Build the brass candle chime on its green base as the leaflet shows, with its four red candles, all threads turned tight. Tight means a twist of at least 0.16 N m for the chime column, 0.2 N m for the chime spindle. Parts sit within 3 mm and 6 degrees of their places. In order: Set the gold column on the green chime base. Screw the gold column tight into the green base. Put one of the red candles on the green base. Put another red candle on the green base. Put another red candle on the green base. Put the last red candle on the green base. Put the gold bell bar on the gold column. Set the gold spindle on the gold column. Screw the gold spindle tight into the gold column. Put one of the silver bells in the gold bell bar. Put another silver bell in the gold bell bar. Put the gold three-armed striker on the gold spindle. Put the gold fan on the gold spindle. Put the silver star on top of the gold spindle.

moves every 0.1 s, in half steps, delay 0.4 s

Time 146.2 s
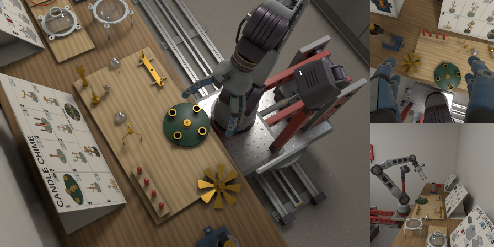C566 R532713352464585462426500568126t518426647i518574647m482574647r482426647e600690452

hold
R500498500
R500492500e500492500
R500482500e500482500
R500472500e502472501
R500466500e503464500
R500460500e503458500
R500452500e504456498
R502448501e502456497
R502454501e504458498
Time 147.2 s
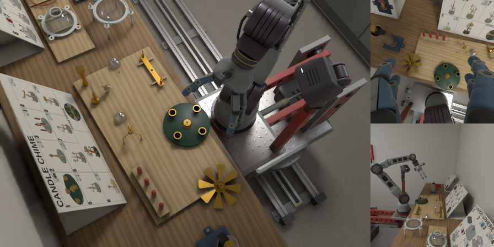C566 R532709352464585462426500568126t518426647i518574647m482574647r482426647e600687452

R500460500e507458497
R500460500e508456496
R500460500e510456497
R500462500e510456497
R500460500e510456497
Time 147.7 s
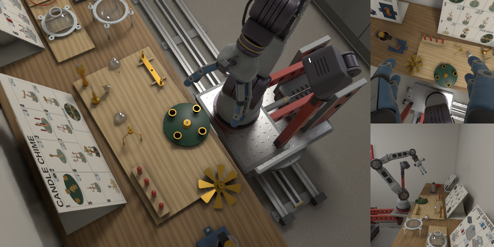C566 R532696352464585462426500568126t518426647i518574647m482574647r482426647e601675451

R502460501e510456497
R502458501e511456495
R502460501e511456495
R500462500e512456496
R500458500e512454494
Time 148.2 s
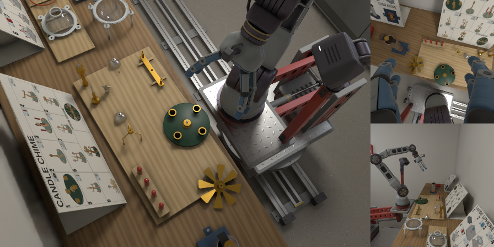C566 R532685352464585462426500568126t518426647i518574647m482574647r482426647e603663450

R500458500e512454494
R500462500e513454495
R500462500e513454495
R502458501e515454493
R500460500e515454493
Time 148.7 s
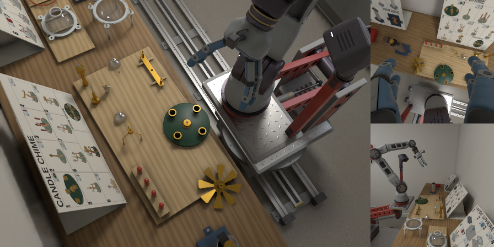C566 R532674352464585462426500568126t518426647i518574647m482574647r482426647e606651449

R500462500e515452493
R500460500e515450493
R499456502e516450492
R499458502e516450492
R500460500e515450493
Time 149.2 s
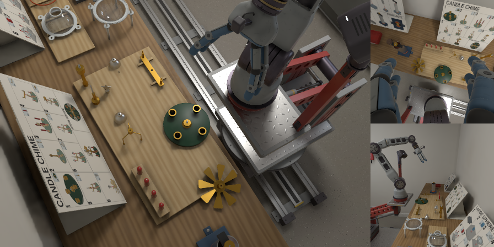C566 R532663353464585461426500568126t518426647i518574647m482574647r482426647e610638447

R500460500e513448492
R498462499e513448492
R498466499e513448492
R497472498e515450493
R498482499e511464495
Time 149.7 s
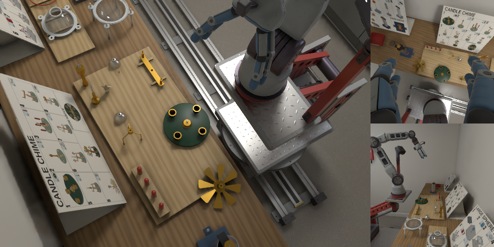C566 R532652353464585462426500568126t518426647i518574647m482574647r482426647e614624445

R497492498
hold
hold
hold
hold
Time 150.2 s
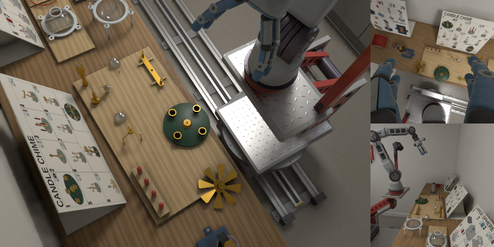C566 R532644352465585462426500568126t518426647i518574647m482574647r482426647e617611443

hold
R499498502
B500500501
R499500502500502500500 B500499502
R499500502 B500499503
R498500503 B500498503
R498500503500502500500 B500498504
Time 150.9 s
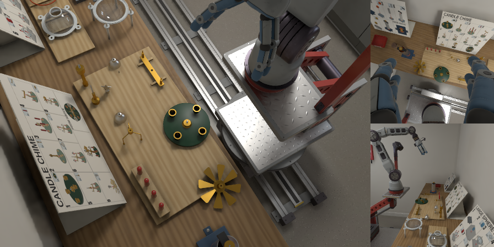C566 R532643352464585462426500568126t518426647i518574647m482574647r482426647e617611442

R497500505 B500498504
R498500503500502500500 B500498505
R495500504500502500500 B500497506
R495498504500502500500 B500497507
R495498504500502500500 B500497507
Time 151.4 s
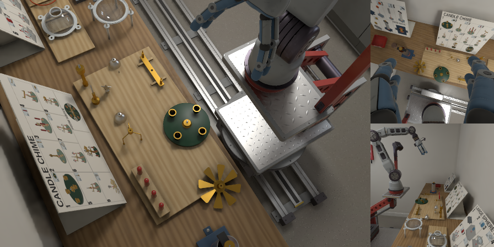C566 R531643352464585462426500568126t518426647i518574647m482574647r482426647e617611442

R495500504500504500500 B500497507
R493500507500504500500 B500496508
R493500507500504500500 B500495509
R493500507500504500500 B499495510
R494500505500504500500 B499495511
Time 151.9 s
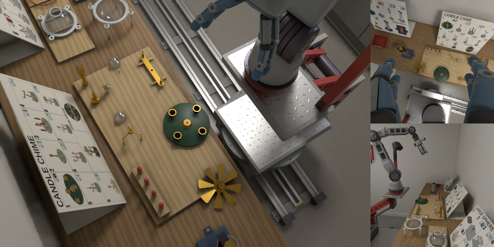C566 R532643352464585461426500567126t518426647i518574647m482574647r482426647e617611442

R494500505500504500500 B500495511
R490500507500504500500 B500495511
R491498509500506500500 B500494512
R490500507500506500500 B500494513
R488500506500506500500 B499493514
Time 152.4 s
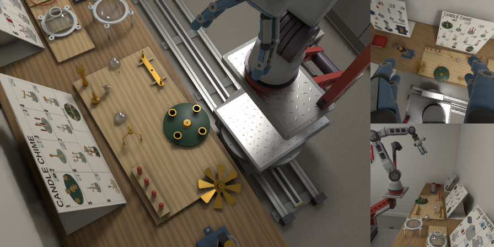C566 R532643352464585461426500568126t518426647i518574647m482574647r482426647e617611443

R490500507500506500500 B499493514
R489500509500506500500 B499493514
R488500506500506500500 B499493515
R487500508502506501500 B499492516
R485502507502506501500 B499492516
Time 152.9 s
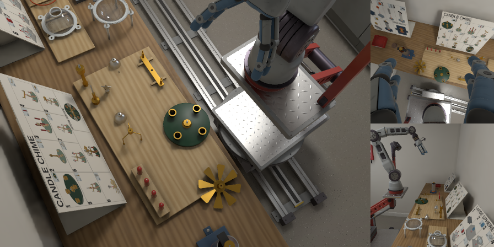C566 R532643352464585461427500568126t518426647i518574647m482574647r482426647e616611443

R489500509500506500500 B499492517
R484500508500508500500 B498491517
R486498510500508500500 B498490518
R484500508500506500500 B498490518
R483502507500506500500 B498491519
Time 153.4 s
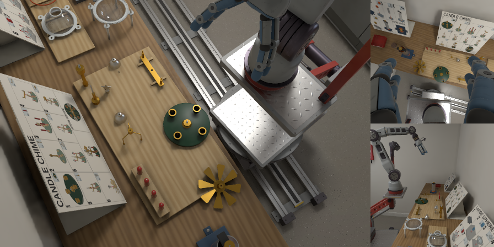C566 R532643352464585462426499568126t518426647i518574647m482574647r482426647e615610444

R484498508500508500500 B498490519
R483500507500508500500 B497490520
R483498510499508502500 B497490520
R483500507500508500500 B498489520
R480502508500510500500 B497489521
